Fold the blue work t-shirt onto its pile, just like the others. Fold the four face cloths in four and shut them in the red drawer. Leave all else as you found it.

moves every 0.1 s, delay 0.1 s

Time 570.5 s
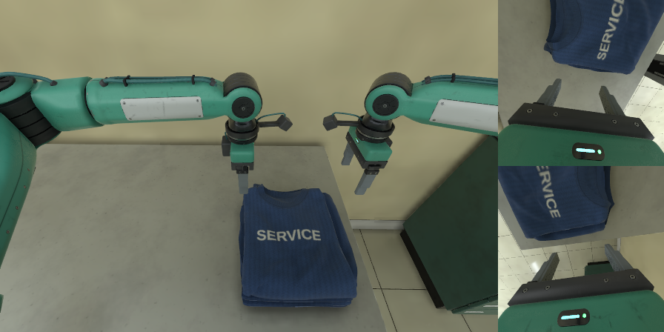C546 R567607336500600497501503600099e643543286 L496607336500600497499497400080e404550326 E500546

R510493467504500500500e517501473 L494494468504500500500
R506495478503500500500e512503482 L496496479
R502498491e503502495
hold
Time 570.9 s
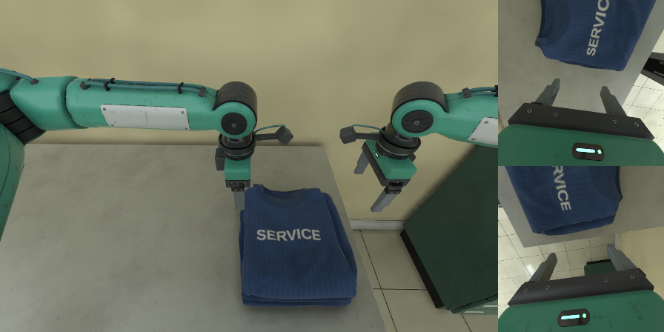C546 R570605327500600501501499600099e648544278 L495606328500600501499501400080e402549325 E500546

hold
hold
hold
R506515500500500500503
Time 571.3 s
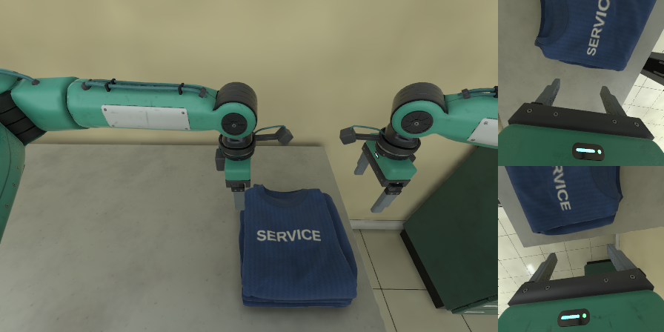C546 R570606327500600501501499600099e648544277 L495606328500600500499500400080e402549325 E500546

R512533504500500500505
R514542505
R513539505500500500503
R511537504e499511502
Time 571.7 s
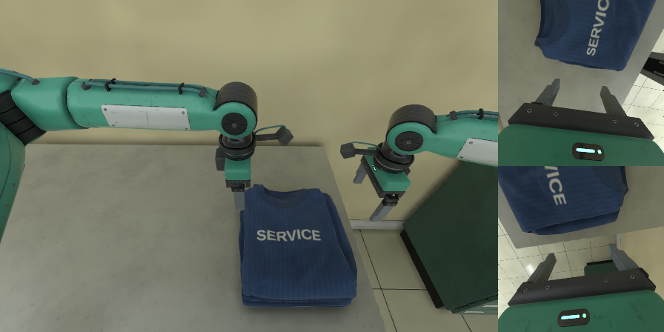C546 R574619329500600500501500600107e649549276 L495606328500600500499500400080e402549325 E500546

R509536502 L498499498
R506535501500499499500
R504535500
R502536500
